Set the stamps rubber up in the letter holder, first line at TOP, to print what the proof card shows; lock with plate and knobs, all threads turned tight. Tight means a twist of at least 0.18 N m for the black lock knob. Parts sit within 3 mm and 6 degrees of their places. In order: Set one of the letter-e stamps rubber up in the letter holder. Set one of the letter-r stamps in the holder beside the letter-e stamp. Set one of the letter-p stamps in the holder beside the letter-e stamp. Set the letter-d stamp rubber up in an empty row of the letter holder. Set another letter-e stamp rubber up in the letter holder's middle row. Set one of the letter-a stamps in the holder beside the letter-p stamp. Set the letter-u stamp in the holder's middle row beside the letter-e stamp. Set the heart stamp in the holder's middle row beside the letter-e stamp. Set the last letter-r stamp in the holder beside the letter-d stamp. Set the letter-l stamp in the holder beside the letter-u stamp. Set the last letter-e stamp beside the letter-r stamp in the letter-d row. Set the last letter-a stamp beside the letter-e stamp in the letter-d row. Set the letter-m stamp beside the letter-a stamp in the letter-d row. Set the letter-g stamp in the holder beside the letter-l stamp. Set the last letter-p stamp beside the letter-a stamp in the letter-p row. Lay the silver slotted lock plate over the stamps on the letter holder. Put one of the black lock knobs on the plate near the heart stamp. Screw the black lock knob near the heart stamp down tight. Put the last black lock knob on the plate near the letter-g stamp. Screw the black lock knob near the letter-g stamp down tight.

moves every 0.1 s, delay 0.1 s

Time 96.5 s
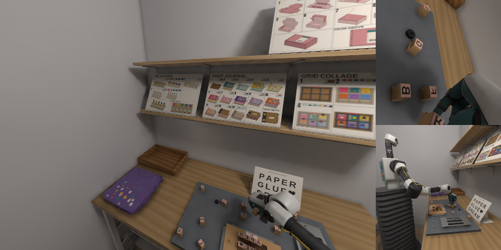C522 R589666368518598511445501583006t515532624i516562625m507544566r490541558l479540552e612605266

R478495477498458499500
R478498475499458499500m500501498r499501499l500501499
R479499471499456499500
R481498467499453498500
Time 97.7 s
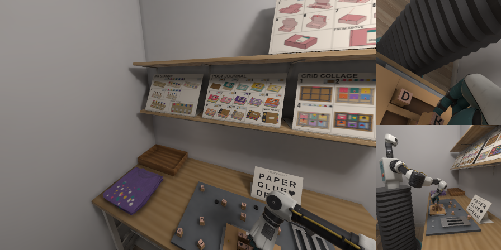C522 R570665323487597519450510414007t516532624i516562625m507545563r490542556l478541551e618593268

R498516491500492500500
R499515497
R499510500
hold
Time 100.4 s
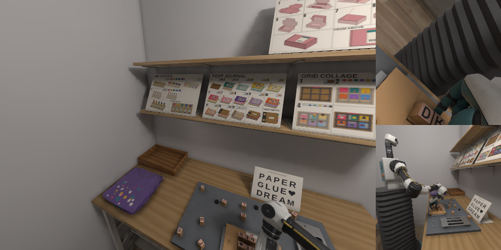C522 R571677318481598509460500409011t515528624i516564625m507545563r490542556l478541551e608612265

R499490500i500501500m500499504r500499502l500499502
R498485500t500497500i500503500m500498507r500498506l500498505
R491481502500502501500m500499508r500499506l500499504
R482482505500505502500m500500504
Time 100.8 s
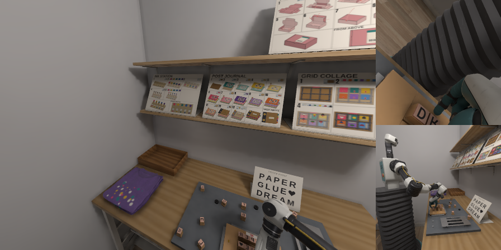C522 R571672319481598509459500409014t515526624i515567625m507543568r490540560l478540554e611606266

R468489510502508503500m499501504r500500502l501499503
R456496514503511504500r500500502
R449499516503513505500r500500502l501499503
R446499517503514505500m500500502r500500502
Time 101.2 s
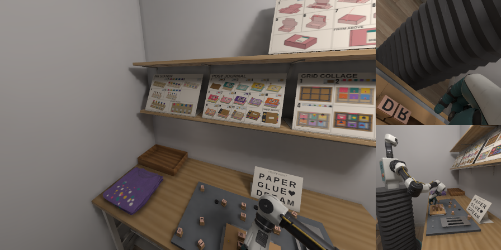C522 R556669323478596514447500415017t515525624i516569625m506544572r490540563l479539558e604617267

R445499517504514505500r500500502
R445499517505514505500l500500501
R448500515505513505500
R453500514504512504500
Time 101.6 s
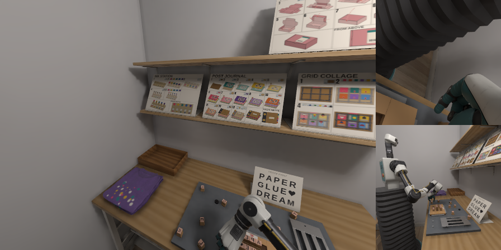C522 R533669331474593525431500428017t515524624i516569625m506544574r490540566l479539559e584634266

R465501510503509502500
R479501506502506501500
R490501502
hold
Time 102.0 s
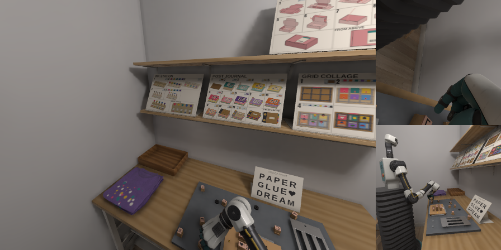C522 R520670335475592531422500437017t515524624i516569625m506544574r490540566l478539559e571641265

hold
hold
hold
R494507501501500500500
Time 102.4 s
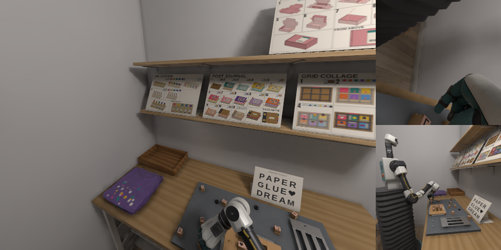C522 R520670335475592531423500437017t515524624i516569625m506544574r490540566l478539559e570641265

R490515502
R489518504500499500500
R491517505t500505500i500496500
R494512504
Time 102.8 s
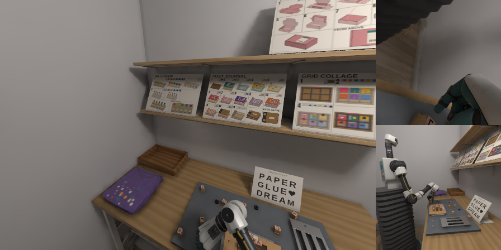C522 R516676336474591531423500436017t515524624i516569625m506544574r490540566l479539559e562643264

R497507502i500496500
Rt500504500i500495500
R499500500500501500500t500504500
Ri500495500
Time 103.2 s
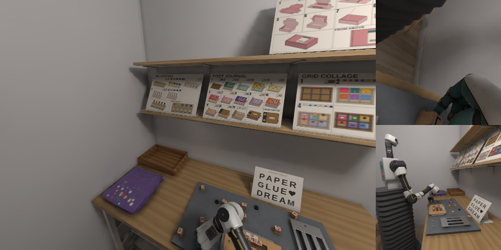C522 R515679337474591531423500436009t515530624i516564626m506544574r490540566l479539559e561644264

Rt500501499i500497499
Rt501506498i501493498m500500499r500500499l500501499
Rt501511496i502489496m500500497r500500497l501500497
Rt501513496i502488496l501501497
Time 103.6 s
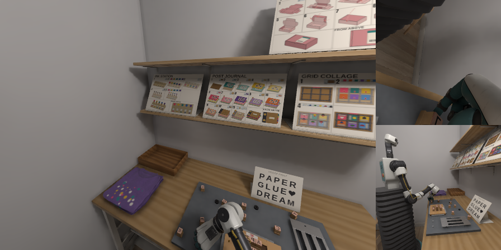C522 R515679337474591531423500437007t515531624i516562625m506544573r490540565l478539559e561644264

R499497499m500500497r500500497
R499495499t501512497m500500497r500500497l501501498
R499489500m500500497l500500498
R500482500m500500497r500500497l500500498
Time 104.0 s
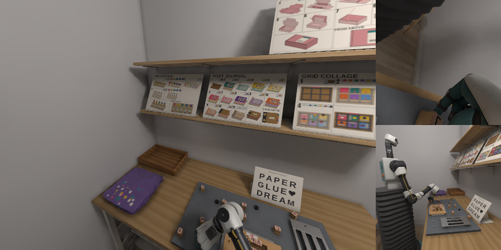C522 R515678337474592531423500437006t515531624i516561625m506544570r490540561l479540556e561644265

R504472499500499500500
R510467498501497500500m500500497r500501497l500501498
R525475495501494499500
R540486493501491499500
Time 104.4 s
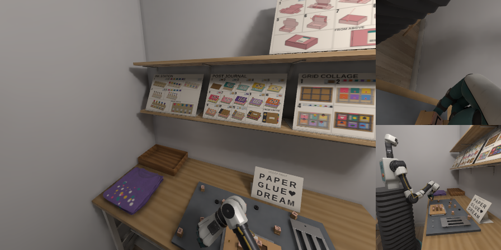C522 R519667337474591532425501434006t515531624i516561625m506544566r490541558l478540553e573639268

R552494491501489499500m500500497r500501498l500501498
R557498490502487498500
R558499489502487498500
R557499490502487499500m500501499r500501499
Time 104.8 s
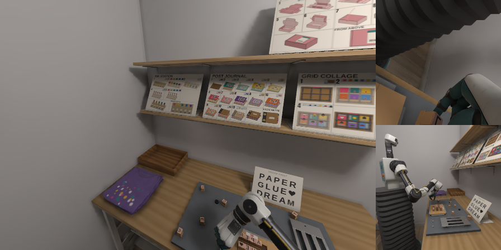C522 R541665333471591529437505422006t515531624i516561625m506544563r490542556l478542551e602619268

R559499490502487499500
R557499490502487498500
R550499492502489498500
R540501494501491499500
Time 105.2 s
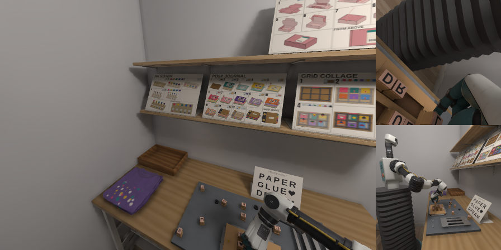C522 R566665329467591526453508412007t515531624i516561625m506545562r490543556l478542551e618591269

R526508496501494499500
R512515497500497499500
R503515498
R500511499
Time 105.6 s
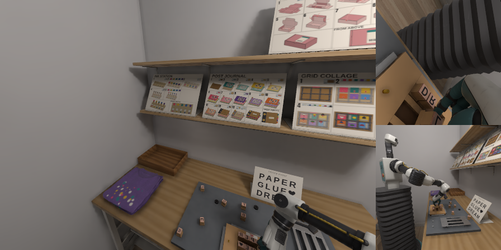C522 R576670327466591525459509409007t515531624i516561625m506545562r490543556l478542551e617594268

R499505500
hold
hold
hold
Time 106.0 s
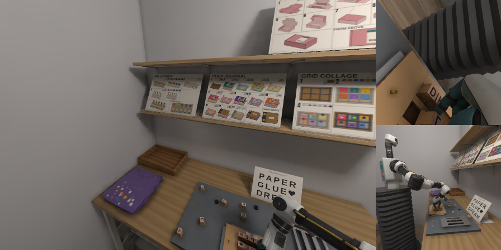C522 R576672327466591524459509409007t515531624i516561625m506545562r490543556l478542551e616597268

R498500500
R497501500
R495502501500501501500
R495503500
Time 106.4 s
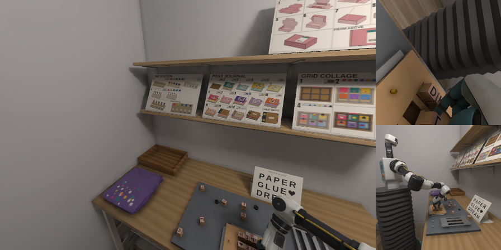C522 R575673327466591525459509409007t515531624i516561625m506545562r490543556l478542551e615599267

R497503499
R498503498
R499503499497500501500
R500502501495500502500
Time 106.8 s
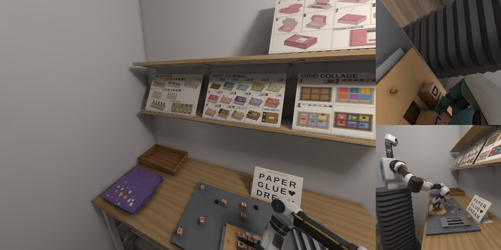C522 R575675327465591523459507409007t515531624i516561625m506545562r490543556l478542551e614602267

R500502503494500502500
R500503502495500502500
R499502501497500501500
hold
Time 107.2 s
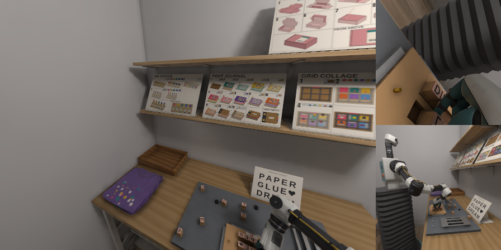C522 R575677328462591517459500409007t515531624i516561625m506545562r490543556l478542551e609609268

hold
Rt502510497i501491497
Rt501504499i500497499
Rt500499500i500501500
R499499499t500497500i500503500
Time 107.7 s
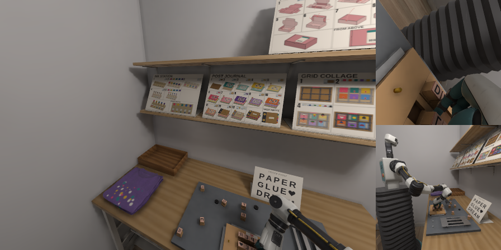C522 R575677328463591517459500409008t515531624i516562625m506545562r490543556l478542551e609609269

Rt500497500i500503500
R498497499
R498489500500500500500i500502500
R497481501500501500500t500497500i500504500m500500502r500499502l500499501
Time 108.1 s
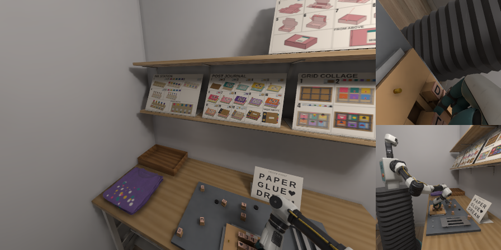C522 R575676327463591517458499409012t515528624i516565625m506545562r490543556l478542551e610608269

R488480506499507498500m500499506r500497503l501497503
R476483512497514496500m500500507r500498506l501498505
R461489522495522493500m500500506r500499504
R450495529494529492500i499501500m500499505r500500503l500500502
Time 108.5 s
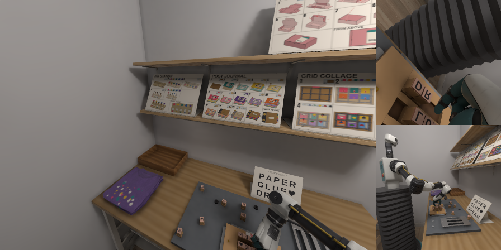C522 R568669331470593519445499416016t515525624i516568625m506544569r490540560l479539555e608609271

R444498533493533492500m500499504r500500502l500500502
R443498534491534493500m500499503r500500502
R443498535490534494500m500500502r500500502
R444499535490534494500r500500502l500500502
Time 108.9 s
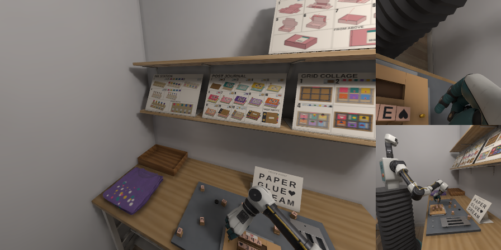C522 R548668343487598518416499446017t515525624i515569625m507543573r490540563l478539557e592625275

R446499534490533496500r500500502
R450498531490531498500
R463498523492523498500r500500501l501500501
R476498514496515499500
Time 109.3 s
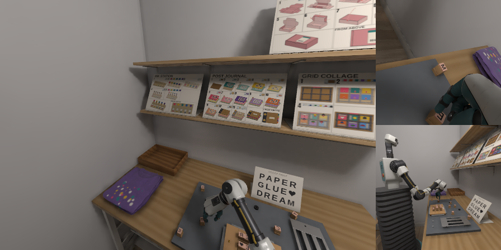C522 R524668358499600503400499496017t515525624i515569625m507543574r490540565l478539559e558637286

R489499506499508500500
R497499500500502500500
hold
hold
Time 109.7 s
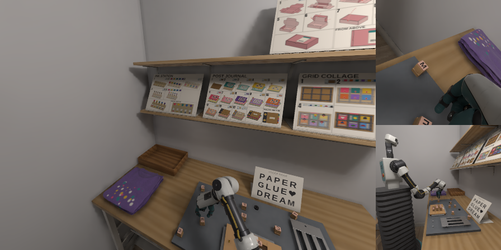C522 R520668361500600500400500506017t515525624i515569625m507543574r490540566l479539559e555637286

hold
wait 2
R500499499
hold
hold
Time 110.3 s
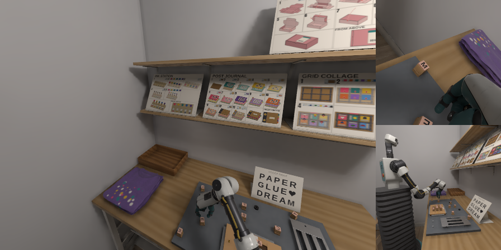C522 R520668361500600500400500505017t515525624i515569625m507543574r490540566l479539559e555637286

hold
R497507500
R494516501
R494520502
R496519501t500504500i500496500
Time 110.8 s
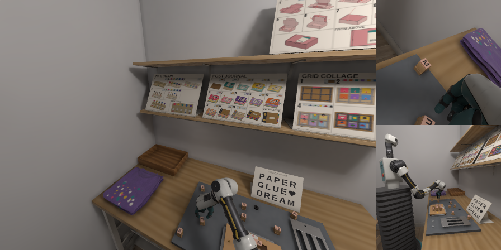C522 R519673361500600500400500505017t515525624i515569625m507543574r490540566l479539559e552637286

R498514500
R499508499i500496500
R499502499500501500500t500503500i500496500
Rt500503500i500496500
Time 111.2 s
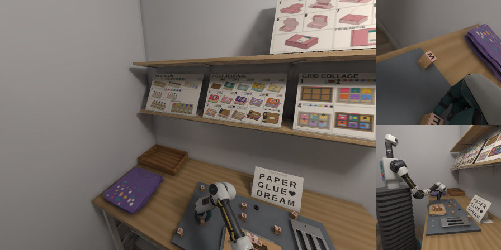C522 R518679362500600500400500505011t515529624i515566625m507543574r490540566l479539559e551638286

Rt500503500i500496500
Rt500503500i500495500
Ri500497499
Rt501507498i501493498m500500498r500500498l500500498
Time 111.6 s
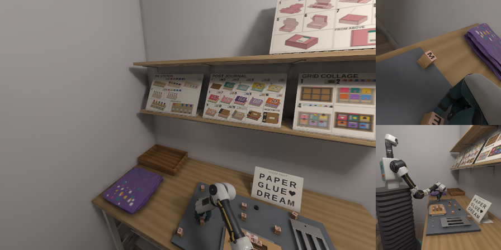C522 R518679362500600500400500506008t515530624i515563626m507543574r490540566l479539559e551638286

Rt501512496i502489496m500500497r500500497
R499498499m500500497l501500497
R499495499t501512496i502487496m500500497r500500497
R499487499t501512497m500500497r500500497l501500497
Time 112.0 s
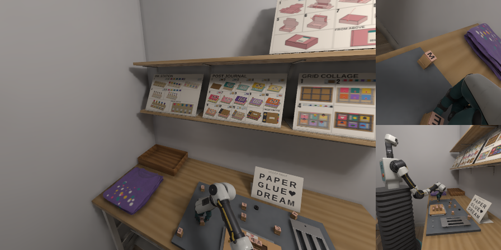C522 R518679362500600500400500506006t515532624i516562625m507544571r491540562l480539556e551638286

R500479499501501499500m500500497
R504471495500505499500i502488496m500500497r500500497l500500498
R510467490500512499500m500500497l500500498
R521476481500525499500m500500497r499501497
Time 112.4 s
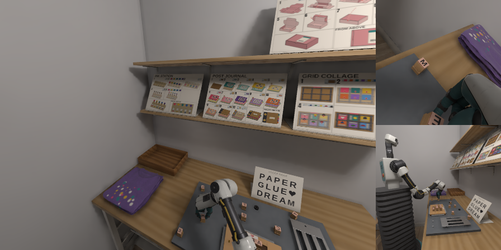C522 R521668360501600500401501515006t515531624i516561625m507544567r491540559l479539554e556638284

R530489471499537499500
R537496464498545498500m500500497l500501499
R540497462498549498500
R541498461499551498500
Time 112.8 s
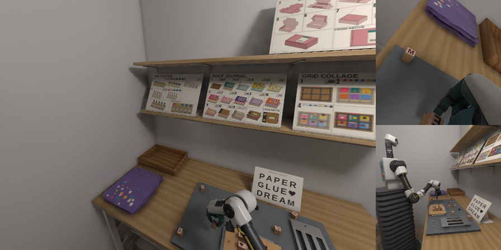C522 R536665347503600497429504570006t515531624i516561625m507544564r490541557l479540552e575640261

R541499462498552498500m500501499r500501499l500501499
R541500463498551499500
R541500464498550499500
R538500467497546499500r500502499l500501499
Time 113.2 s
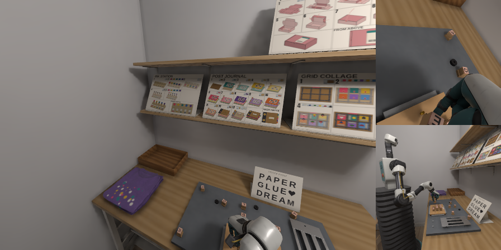C522 R554665331499600493497507600007t515531624i516561625m507545563r490541557l478541551e587634239

R533502471497540499500
R522510482498527499500
R511517491499514499500
R503517497
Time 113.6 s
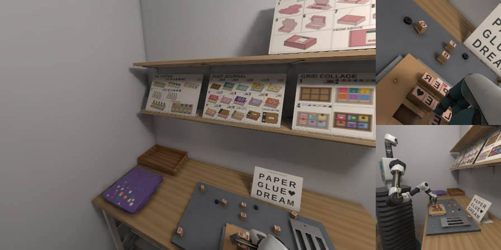C521 R564668322496600492538509592007t515531624i516561625m507545563r490543556l478542551e589631231

R499513499
R499507500
hold
hold
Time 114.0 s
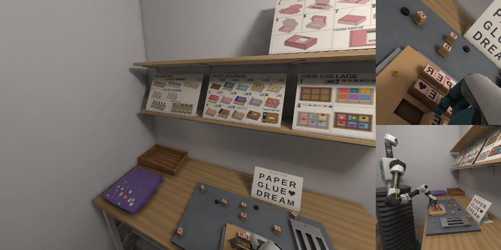C522 R564672322496600492538509592007t515531624i516561625m507545563r490543556l478542551e586632229

hold
hold
R498499501500501500500
R499500501
R501501500
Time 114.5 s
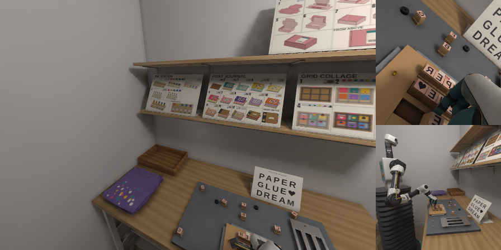C522 R564672322496600492539509592007t515531624i516561625m507545563r490543556l478542551e586632229

R503502500499500500500
R503503501
R501503503
R500503504
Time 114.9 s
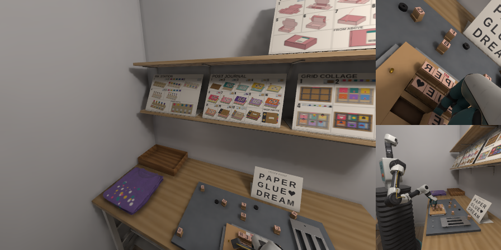C521 R566674322496599491539510591007t515531624i516561625m507545563r490543556l478542551e588631229

R498503502503500499500
R497503499505500498500
R497503497506500497500
R497503497506500497500
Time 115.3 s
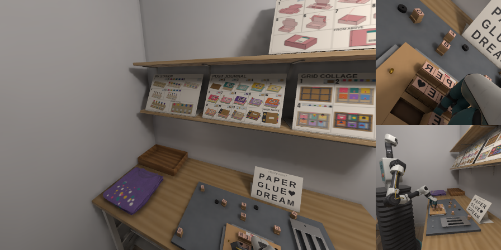C522 R566676322498600497539504592007t515531624i516561625m507545563r490543556l478542551e584632225

hold
hold
hold
hold
